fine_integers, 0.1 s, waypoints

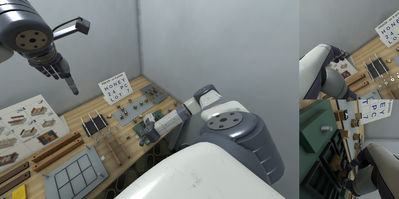R 426 -361 893, 5 -69 -72, 100 2 5, 5, tips 15 32 124, 16 60 125, 6 45 63, -10 43 56, -22 42 50. L 518 -46 1350, 0 0 -100, -100 0 0, 96, tips 15 12 123, 21 -106 124, 4 -106 125, -13 -107 122, -28 -104 102. Camera 109 -51 1596, 51 -44 -74, -65 -76 0
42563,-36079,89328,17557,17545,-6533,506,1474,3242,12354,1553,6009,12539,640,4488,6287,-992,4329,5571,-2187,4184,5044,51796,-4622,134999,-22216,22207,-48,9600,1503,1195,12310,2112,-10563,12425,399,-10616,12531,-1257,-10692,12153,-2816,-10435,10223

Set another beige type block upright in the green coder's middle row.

42513,-36085,89184,17564,17580,-6548,0,1607,3839,12205,1653,5354,12338,635,4488,6275,-1003,4351,5558,-2113,4087,5121,51872,-4650,134874,-22216,22211,-35,9600,1503,1195,12310,2112,-10563,12425,399,-10616,12531,-1257,-10692,12153,-2816,-10435,10223
